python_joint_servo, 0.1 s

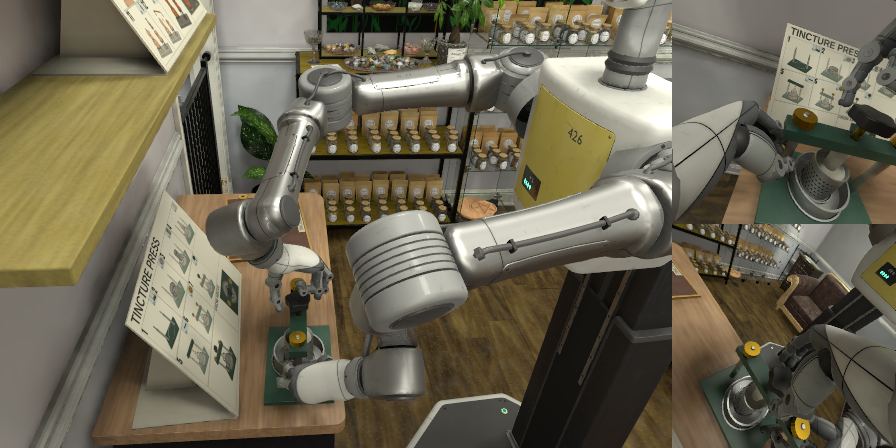R joints 84 23 -84 80 117 -102 -130, 561 -30 947, -1 0 -100, -92 -38 1, 61, tips 12 12 134, 26 89 136, 7 89 135, -11 43 71. L joints 89 31 -133 115 164 64 22, 567 52 844, 20 -74 -64, -97 -26 0, 8, tips 16 -38 133, 26 -60 136, 7 -62 135, -11 -46 60. Torso joints 778. Base. Camera 611 692 1600, -14 -82 -56, -99 15 2
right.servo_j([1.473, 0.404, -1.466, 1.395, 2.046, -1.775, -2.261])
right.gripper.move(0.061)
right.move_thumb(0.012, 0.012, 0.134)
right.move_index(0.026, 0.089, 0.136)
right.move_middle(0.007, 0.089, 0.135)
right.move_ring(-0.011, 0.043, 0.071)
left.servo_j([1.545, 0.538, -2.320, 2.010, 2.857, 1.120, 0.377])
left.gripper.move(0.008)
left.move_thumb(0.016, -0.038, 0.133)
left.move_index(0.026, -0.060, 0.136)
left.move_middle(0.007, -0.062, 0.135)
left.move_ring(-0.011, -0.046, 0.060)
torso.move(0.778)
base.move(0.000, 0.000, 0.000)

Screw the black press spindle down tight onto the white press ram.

right.servo_j([1.475, 0.403, -1.468, 1.396, 2.044, -1.774, -2.254])
right.gripper.move(0.059)
right.move_thumb(0.012, 0.014, 0.135)
right.move_index(0.026, 0.088, 0.136)
right.move_middle(0.007, 0.087, 0.135)
left.servo_j([1.545, 0.540, -2.320, 2.012, 2.856, 1.122, 0.378])
left.gripper.move(0.000)
left.move_thumb(0.010, -0.048, 0.129)
left.move_index(0.025, -0.052, 0.133)
left.move_middle(0.007, -0.058, 0.133)
